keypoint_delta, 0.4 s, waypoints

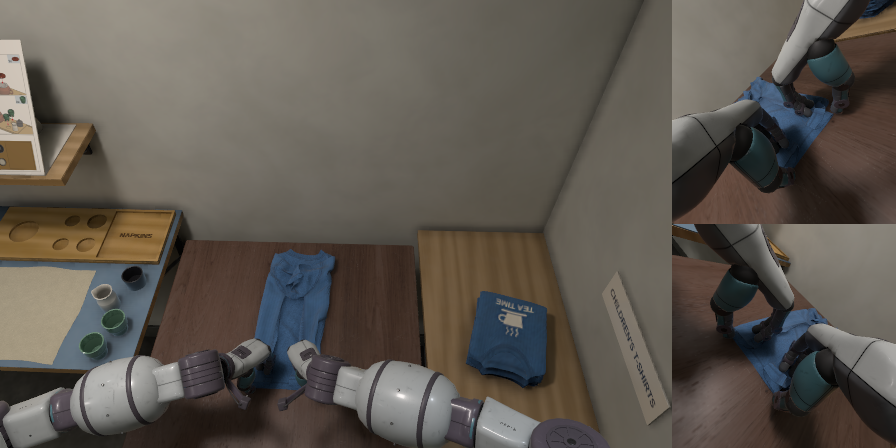R -98 1191 541, 0 100 1, -37 -1 93, 37, tips 21 29 153, 30 86 154, 6 86 154. L -217 1193 546, 0 100 1, -48 0 -88, 36, tips 21 -30 153, 30 -86 155, 6 -86 154. Base. Camera 1218, -2 75 66, 100 2 0

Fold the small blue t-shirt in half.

R500504500502500496498500504t500500500m500500500 L500506500497500496503500504t500500500i500499499 B500500500
